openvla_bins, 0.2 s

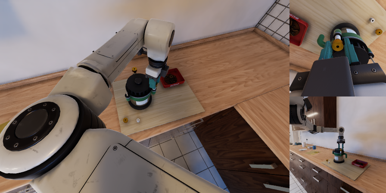R 47 -64 510, 0 52 86, -50 74 -45, 32. Base. Head -14 59. Camera 600, 0 -52 -86

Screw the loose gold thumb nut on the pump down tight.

128 128 128 128 84 55 86 128 128 128 128 128
